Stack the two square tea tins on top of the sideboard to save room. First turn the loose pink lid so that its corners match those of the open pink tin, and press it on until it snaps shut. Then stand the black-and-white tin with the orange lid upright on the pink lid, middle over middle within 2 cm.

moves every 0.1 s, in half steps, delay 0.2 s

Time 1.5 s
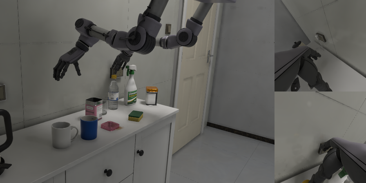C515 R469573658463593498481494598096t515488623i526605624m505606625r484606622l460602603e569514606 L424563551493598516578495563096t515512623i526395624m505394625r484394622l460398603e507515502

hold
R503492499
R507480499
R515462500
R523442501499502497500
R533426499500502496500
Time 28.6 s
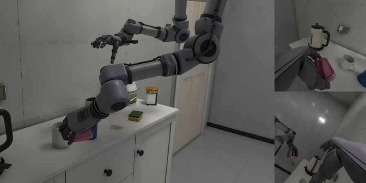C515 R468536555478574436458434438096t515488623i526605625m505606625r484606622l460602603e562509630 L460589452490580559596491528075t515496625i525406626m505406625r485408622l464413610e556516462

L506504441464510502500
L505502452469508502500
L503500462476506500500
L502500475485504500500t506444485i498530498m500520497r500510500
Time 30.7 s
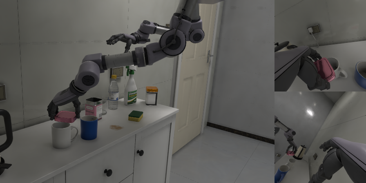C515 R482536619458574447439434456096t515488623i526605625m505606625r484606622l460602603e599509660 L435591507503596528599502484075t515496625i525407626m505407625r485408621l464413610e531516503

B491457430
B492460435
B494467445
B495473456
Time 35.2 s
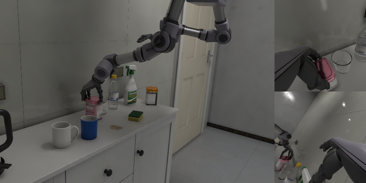C515 R517536675442574465428434479096t515488623i526605625m505606625r484606622l460602603e638509674 L449603592513596524587501451075t515496625i525407626m505407625r485408621l464413610e532518550

L508518497i498531498r500509500
L511522496i498531498r500509500
L513526495t504443484i498530498m500518498
L518528495
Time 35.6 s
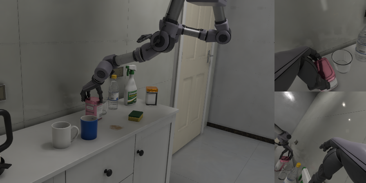C515 R517536675442574465428434479096t515488623i526605625m505606625r484606622l460602603e638509674 L449603592513596525587501451075t516496625i525407626m505407625r485409621l464413610e532518550

L518528495498498499500
hold
L516526494
hold
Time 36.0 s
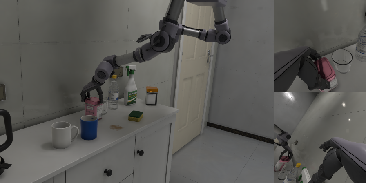C515 R517536675442574465428434479096t515488623i526605625m505606625r484606622l460602603e638509674 L449604592512596525587502451075t516496625i525406626m505407625r485409621l464413610e533518551

L516524494
L511518496t503446486i498529499m500517499
L506510496t502458493i498522500m500513499r500506500
L503506499t500486500i499507501m500504500r500502500l500499500
L500504500t500501500i500499500m500500501r500499500
L500502500m500499500
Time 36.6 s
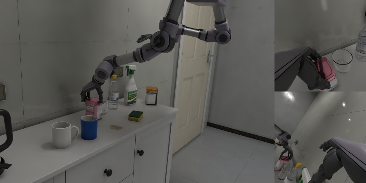C515 R517536675442574465428434479096t515488623i526605625m505606625r484606622l460602603e638509674 L449604592512596524587501451076t516497625i525406626m505406625r485408621l464413610e532519551

Lt500500499i500499500r500499500l500499500
Lt500499500m500499500r500499500l500499500
Lt500502500i500498500m500497500r500497500l499497499
Lt499505500i501493500m500494500r499494500l499494498
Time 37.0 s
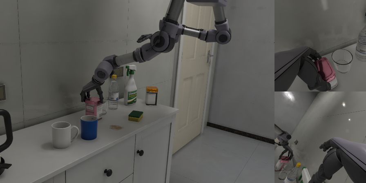C515 R517536675442574465428434479096t515488623i526605625m505606625r484606622l460602603e638509674 L449604592513596524588501452080t517499624i525404626m505404625r485407621l463412609e532518551

Lt499508500i501491499m500491500r499492500l498492497
Lm500494500
L500498500l499496498
L500484500t500503500m500498500r500496500l499496498
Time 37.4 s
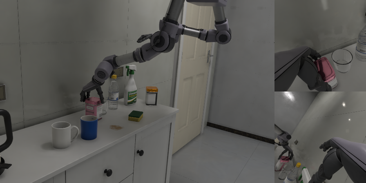C515 R517536675442574465428434479096t515488623i526605625m505606625r484606622l460602603e638509674 L449604592513596524588501452096t516507624i526395625m505396625r484399621l462404606e532518551

L501468498t500503500l499496498
L502454494500490500500t500504499r500496500l499494497
L508448492503478499500t500503499
L514450489505470498500
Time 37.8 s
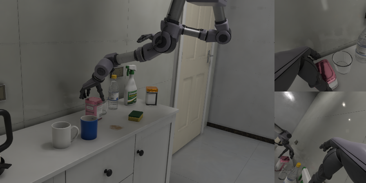C515 R517536675442574465428434479096t515488623i526605625m505606625r484606622l460602603e638509674 L449597591512596524589501454096t515510624i526396625m505394625r484395621l461400604e536519549

L519454482505464498500
L523464477505464498500
L526472476505462498500
L526478474504462500500
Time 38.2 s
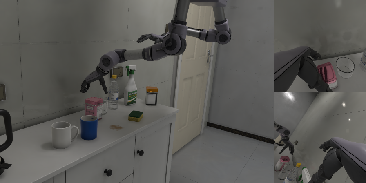C515 R517536675442574465428434479096t515488623i526605625m505606625r484606622l460602603e638509674 L452588588506595530597501477096t515512623i526396625m505394625r484393621l460398603e548520546

L529482473504462500500
L531486474504462500500
L530486472506462501500
L532488470506462501500
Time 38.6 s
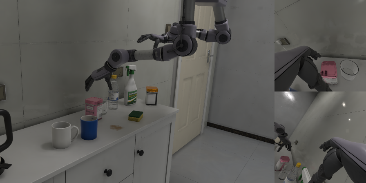C515 R517536675442574465428434479096t515488623i526605625m505606625r484606622l460602603e638509674 L458583582498594534600501505096t515512623i526396625m505394625r484393621l460398603e560520544

L533492469504464502500
L535494469504466502500
L534496471504472502500
L526496474502480501500
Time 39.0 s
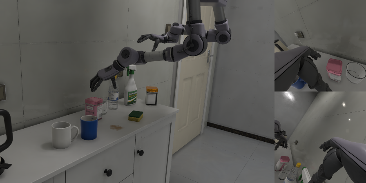C515 R517536675442574465428434479096t515488623i526605625m505606625r484606622l460602603e638509674 L465581576487593535595501532096t515512623i526396625m505394625r484393621l460398603e570518544

L519496482502486501500
L510498491
hold
hold
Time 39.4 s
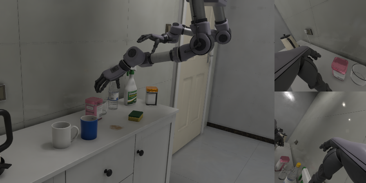C515 R517536675442574465428434479096t515488623i526605625m505606625r484606622l460602603e638509674 L469580572483592535591501542096t515512623i526396625m505394625r484393621l460398603e576517542

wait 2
B499499498
B496494490
B492486478
L504502502 B487477464
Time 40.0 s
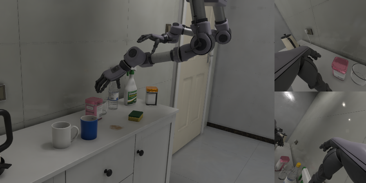C515 R518536676442574466428434480096t515488623i526605625m505606625r484606622l460602603e640509674 L469580572483592535591501542096t515512623i526396625m505394625r484393621l460398603e576517543

B481469451
B477463441
B473457432
B471455427
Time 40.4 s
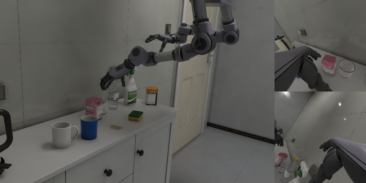C515 R538536689438574472426434488096t515488623i526605625m505606625r484606622l460602603e662509673 L477580592487592536595501531096t515512623i526396625m505394625r484393621l460398603e581517552

B470453425
B469452422
B470454425
B471456428
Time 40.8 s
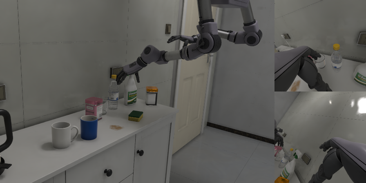C515 R579536709434574486425434505096t515488623i526605625m505606625r484606622l460602603e697509666 L500580627496592538600501510096t515512623i526396625m505394625r484393621l460398603e592517565

B475461438
B479466445
B484474457
B489481470
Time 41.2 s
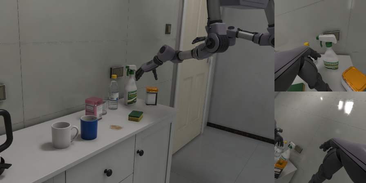C515 R622536718433574500428434520096t515488623i526605625m505606625r484606622l460602603e727509653 L527580654503592538599501489096t515512623i526396625m505394625r484393621l460398603e604517575

B493489483
hold
hold
hold
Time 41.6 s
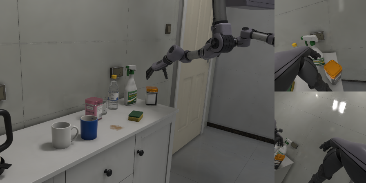C515 R638536719433574506429434525096t515488623i526605625m505606625r484606622l460602603e735509647 L539580663506592538598501481096t515512623i526396625m505394625r484393621l460398603e608517577

hold
hold
hold
hold
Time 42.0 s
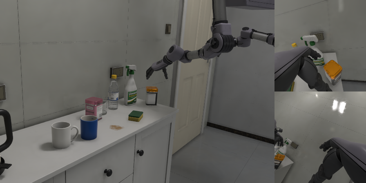C515 R637536719433574505429434525096t515488623i526605625m505606625r484606622l460602603e735509647 L538580663506592538598501481096t515512623i526396625m505394625r484393621l460398603e607517577

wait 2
L498506510500498500500
L498514521500494500500
L495522533503486499500
L493528536503480499500
L489532541503476499500
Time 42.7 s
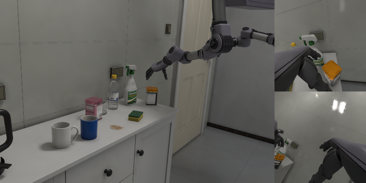C515 R637536719433574505429434525096t515488623i526605625m505606625r484606622l460602603e735509647 L537583667505592539599501486096t515512623i526396625m505394625r484393621l460398603e607518581

L485534544503474499500
L482532540504476500500
L481528533504480500500
L484524526502486501500
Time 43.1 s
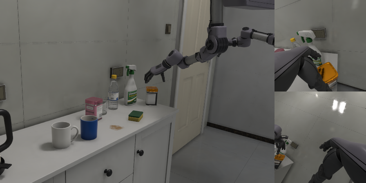C515 R637536719433574505429434525096t515488623i526605625m505606625r484606622l460602603e735509647 L534590675498591541600500504096t515512623i526396625m505394625r484393621l460398603e604520593

L488516519500492500500
L494508508
L497502501
hold
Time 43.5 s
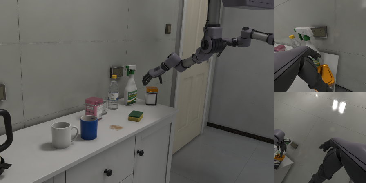C515 R637536719433574505429434525096t515488623i526605625m505606625r484606622l460602603e735509647 L531593680495591542599500511096t515512623i526396625m505394625r484393621l460398603e601520599

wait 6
L500502500
L500514500
L500526500
L500538500
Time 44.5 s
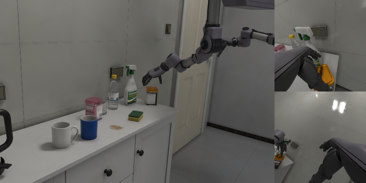C515 R637536719433574505429434525096t515488623i526605625m505606625r484606622l460602603e735509647 L531595679495591542599500511096t515512623i526396625m505394625r484393621l460398603e600520600

L500548500
L500546500
L500538500
L500530500
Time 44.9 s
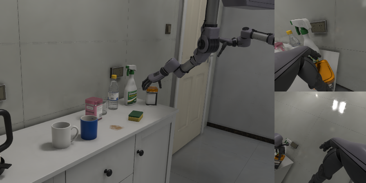C515 R637536719433574505429434525096t515488623i526605625m505606625r484606622l460602603e735509647 L531604679495591542599500511096t515512623i526396625m505394625r484393621l460398603e596521603

L500522500
L500512500
hold
hold
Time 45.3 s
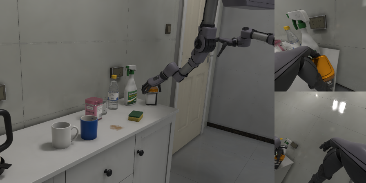C515 R637536719433574505429434525096t515488623i526605625m505606625r484606622l460602603e735509647 L531609680495591542599500511096t515512623i526396625m505394625r484393621l460398603e593520605

hold
Li500498499
hold
Li500497499
Lt500492502i500499500m500503500r500504500l500502501
Lt500489502m500507500r501508500l501505502
Lt500486501m500510500r501510500l501507503
Lt500493500i500499500m500511500r501511500l501506503
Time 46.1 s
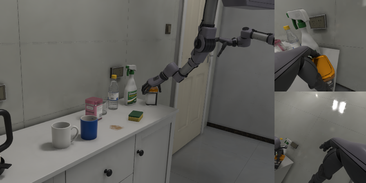C515 R637536719433574505429434525096t515488623i526605625m505606625r484606622l460602603e735509647 L531609679495591542599500511096t515509624i526395625m505396625r484396621l461399604e593520605

Lt500504500m500511500r501511500l501505503
Lm500511500r501506500l502507503
Lt500488500i500504501m500501500r500498500l500501500
Lt502460497i499516504m500503500
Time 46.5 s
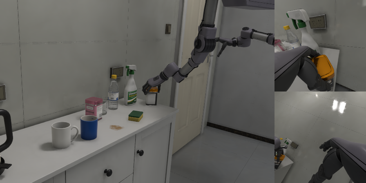C515 R637536719433574505429434525096t515488623i526605625m505606625r484606622l460602603e735509647 L531609679495591542599500511087t515504625i526395625m505409625r485410621l462407607e593520605

Lt503441488i498526504m500508499
Lt505443484i498532503m500515498l500499500
L500496500t506446484i497535503m500520497
L498484499i497536502m500522497r500503500l501503501
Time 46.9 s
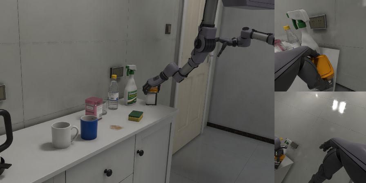C515 R637536719433574505429434525096t515488623i526605625m505606625r484606622l460602603e735509647 L531609679495591542599500511074t513491624i526398625m505408625r485406621l462407607e593520605

L500466496i497534502
L504448486t508447484i497534502
L506434470500496500500t509447483i498531501r501509501
L503430447500490500500
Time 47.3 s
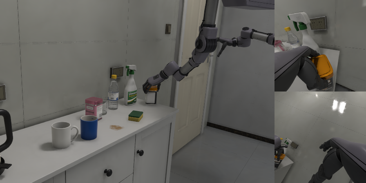C515 R637536719433574505429434525096t515488623i526605625m505606625r484606622l460602603e735509647 L531604679495591542599500511072t512492624i525402626m505408625r485407621l463410608e597521601

L496430429500486500500
L483438419499482502500
L467444420499480502500
L454450419500478500500t506446483i498528502r500506500
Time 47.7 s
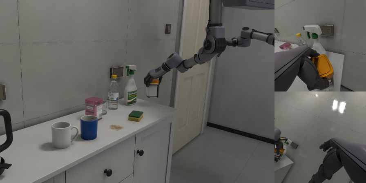C515 R638536719433574505429434525096t515488623i526605625m505606625r484606622l460602603e735509648 L532589666493591541598499519071t515492624i525404626m505409625r485410622l463410608e604519587

L445458421500476500500
L437462425499474502500
L432466427499474502500
L428468430499474502500
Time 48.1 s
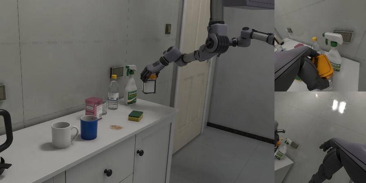C515 R637536719433574505429434525096t515488623i526605625m505606625r484606622l460602603e735509648 L522580649486591540594499535072t515492624i525402626m505409625r485410622l463410608e598517574

L428472430499472502500
L424472430500470500500
L423476432500470500500
L420476433499472502500
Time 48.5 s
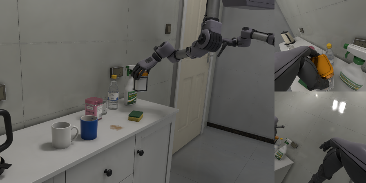C515 R637536719433574505429434525096t515488623i526605625m505606625r484606622l460602603e735509648 L506573634478591536585500553072t515492624i525402626m505409625r485410622l463410608e583513564

L421480435499472502500
L420482437498472499500
L419484436498472499500
L416486437499474502500
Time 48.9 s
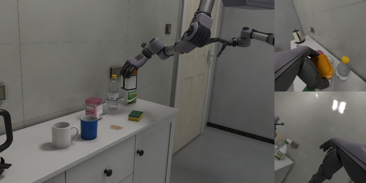C515 R638536719433574505429434525096t515488623i526605625m505606625r484606622l460602603e735509648 L489569619471590531572499569072t515492624i525402626m505409625r485410622l463410608e567506557

L414490437499476502500
L413494440498478499500
L413500445498480499500
L417508451499482502500
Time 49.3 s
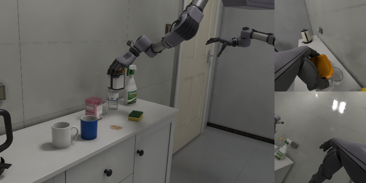C515 R638536719433574505429434525096t515488623i526605625m505606625r484606622l460602603e735509647 L471567606466591525558499581072t515492624i525402626m505409625r485410622l463410608e553498557

L421514455499484502500
L435514465500488500500i498530502r500506500
L451510477i498530502r500506500
L470508485497498501500i498530502r500506500
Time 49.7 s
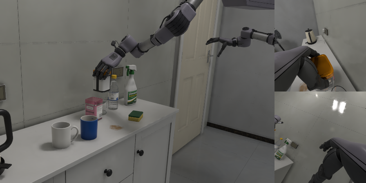C515 R637536719433574505429434525096t515488623i526605625m505606625r484606622l460602603e735509647 L453569595463591520547499588072t515492624i525402626m505409625r485410622l463410608e545498564

L484506491i498530502r499506500
L494502498i499530502r499506500
L498500499500500500500i499529502r499506500
Li499529502r499506500
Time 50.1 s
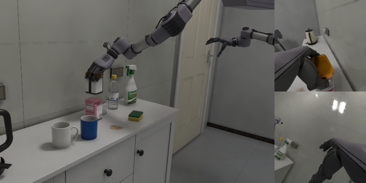C515 R637536719433574505429434525096t515488623i526605625m505606625r484606622l460602603e735509647 L447571592462591519545500589072t515492624i525402626m505409625r485410622l463410608e544498568

Li499529502r499506500
L499504502i499529502r499506500
L500520504497498501500i499529502r499506500
L501532507496496500500i499529502r499506500
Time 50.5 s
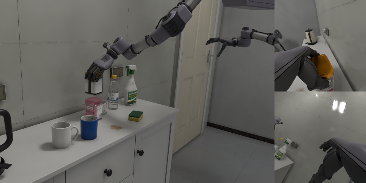C515 R637536719433574505429434525096t515488623i526605625m505606625r484606622l460602603e735509647 L447571592462591519545500589072t515492624i525402626m505409625r485410622l463410608e544499568

L502534505i499529502r499506500
L499528502497498501500i499529502r499506500
L500522500i499529502r499506500
L501516503i499529502r499506500
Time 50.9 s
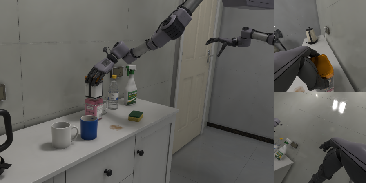C515 R637536719433574505429434525096t515488623i526605625m505606625r484606622l460602603e735509647 L447578593462591516544502590072t515492624i525402626m505409625r485410622l463410608e545503577

Li499529502r499506500
Li499529502r499505500
Li499529502r499504500
Li499529502r499505500
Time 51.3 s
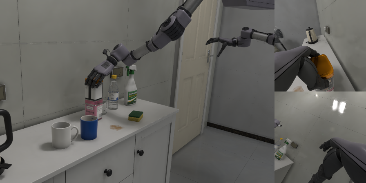C515 R637536719433574505429434525096t515488623i526605625m505606625r484606622l460602603e735509647 L447580593461591516543503590072t515492624i525402626m505409625r485409622l463410608e545503579

L500498500t506446484i499529502r499505500
Li499528502r499505500
Li499528502r499505500
Li499528502r499504500
L500500500t503463493i500518502m500514498r499503500
Lt501491500i500504501m500503500r500501500
Lt500501500i500499500m500499500r500499500
Ll500499500
Lt500499500i500500501m500499500r500499500l500500501
Lt500499500i500500501m500499500r500498500l500499500
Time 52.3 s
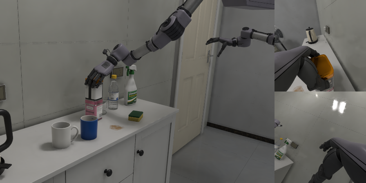C515 R637536719433574505429434525096t515488623i526605625m505606625r484606622l460602603e735509647 L447580593461591516543503590077t515496624i525400626m505408625r485408622l463409608e545503579

Lt500502500i500498500m500496500r500496500l499497499
Lt500505500i500498500m500493500r499493500l499494497
Lt501510500i500498499m500491500r499492500l499494497
Lt501511500i500498499m500495500
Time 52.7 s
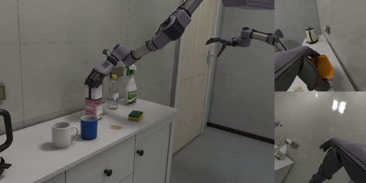C515 R637536719433574505429434525096t515488623i526605625m505606625r484606622l460602603e735509647 L447580593461591516543503590084t515498624i526396625m505404625r485404622l462406607e545503579

Lt500505500i500498499r500498500
Li500496499m500501500r500501500l499497499
L500498500t500502500m500497500r500498500l499494497
L500488500t500505499i500496499m500495500r499494500l498493496
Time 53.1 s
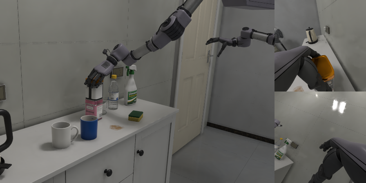C515 R637536719433574505429434525096t515488623i526605625m505606625r484606622l460602603e735509647 L447580593461591516543503590095t515507624i526396625m505399625r484399622l462405607e545503579

L500472496i500499500
L503452493i500501501
L514438489l500500501
L536432478
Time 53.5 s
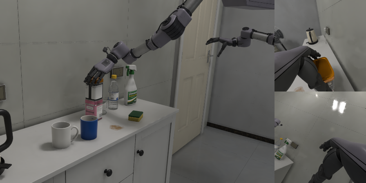C515 R637536719433574505429434525096t515488623i526605625m505606625r484606622l460602603e735509647 L448574593461591516543503590096t515512623i526393624m505394625r484394622l460399603e545501573

L561440474
L584464488l500499500
L591488507
L581508520
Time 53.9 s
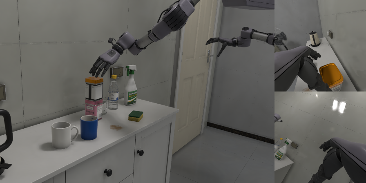C515 R637536719433574505429434525096t515488623i526605625m505606625r484606622l460602603e735509648 L459562589461591516543503590096t515512623i526396625m505394625r484393622l460399604e545489552

L564518523
L541518520
L524514515
L510506507
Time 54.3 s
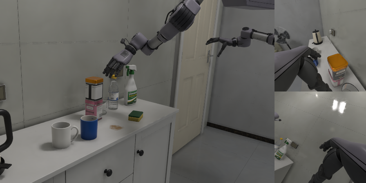C515 R638536719433574505429434525096t515488623i526605625m505606625r484606622l460602603e735509647 L473564593461591516543503590096t515512623i526396625m505394625r484393622l461399604e552493550

hold
L500500500
hold
hold
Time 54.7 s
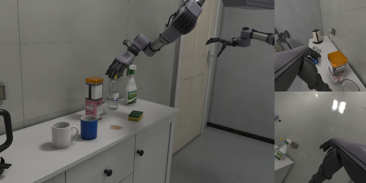C515 R637536719433574505429434525096t515488623i526605625m505606625r484606622l460602603e735509647 L475565594461591516543503590096t515512623i526396625m505394625r484393622l461399604e554495551

hold
hold
hold
hold
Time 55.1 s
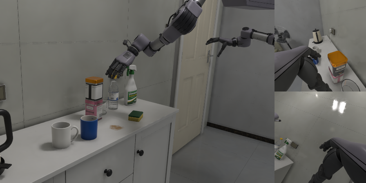C515 R637536719433574505429434525096t515488623i526605625m505606625r484606622l460602603e735509647 L475565594461591516543503590096t515512623i526396625m505394625r484393622l461399604e554495551

hold
hold
hold
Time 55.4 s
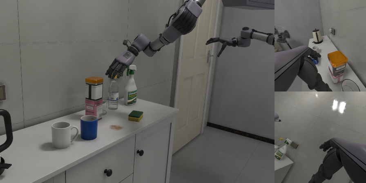C515 R637536719433574505429434525096t515488623i526605625m505606625r484606622l460602603e735509647 L475565594461591516543503590096t515512623i526396625m505394625r484393622l461399604e554495551

hold
hold
hold
hold
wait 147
done
